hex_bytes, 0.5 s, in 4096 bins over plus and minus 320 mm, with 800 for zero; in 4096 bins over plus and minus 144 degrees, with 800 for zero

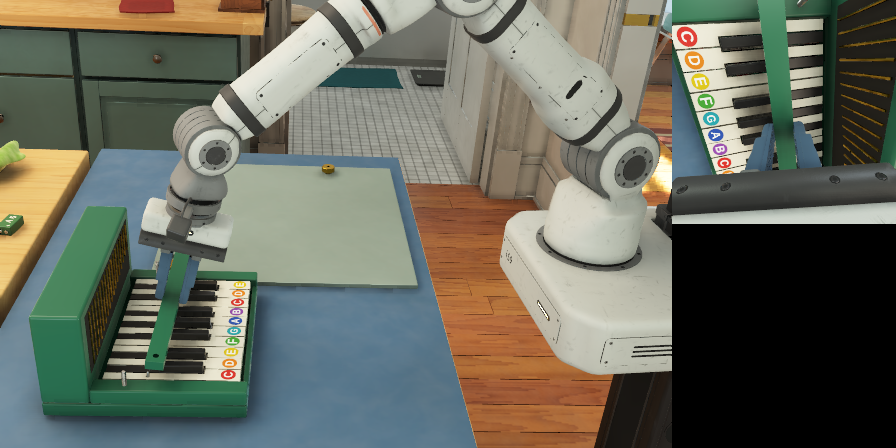R -190 593 906, -23 97 -1, -97 -23 -4, 21. Camera 1571, 2 47 88, 100 -5 0

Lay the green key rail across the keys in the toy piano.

8098BE84C800800800FFF
